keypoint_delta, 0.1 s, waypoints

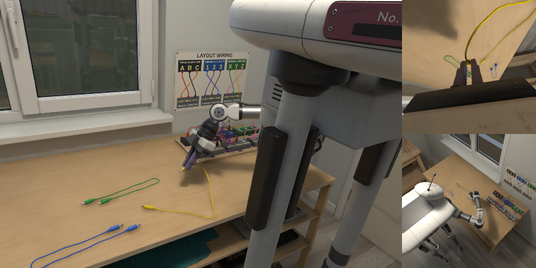R -14 507 838, -45 86 -23, 46 0 -89, 11. Base. Camera 616, 3 41 91, 100 -7 0

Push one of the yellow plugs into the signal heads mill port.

R540481530525511496516511516 B500500500
